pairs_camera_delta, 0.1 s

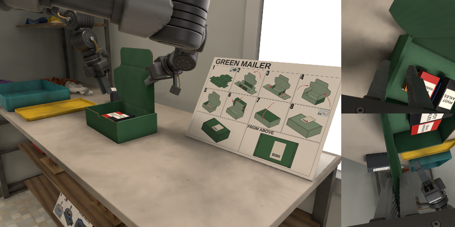R -74 -112 948, -57 29 77, -75 20 -63, 7. L -261 -93 1092, 31 88 37, 77 1 -64, 25. Base. Camera 354, 0 -96 -29

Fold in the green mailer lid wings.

R: position x=+0 y=+0 z=+1 rotation rx=-0.1 ry=+0.1 rz=+0.0 grip=-7 | L: position x=-8 y=-9 z=+10 rotation rx=-8.5 ry=-5.3 rz=-3.2 grip=-4 | base forward=+0 left=+0 turn_left=+0.0
